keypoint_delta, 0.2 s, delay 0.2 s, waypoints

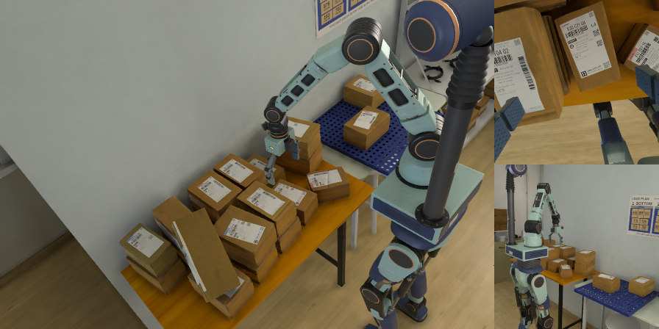R -28 1017 1014, -1 100 1, 65 0 76, 138. Base. Camera 2027, -11 68 72, 99 16 0

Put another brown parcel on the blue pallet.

R481493411509499498493499499 B501500500
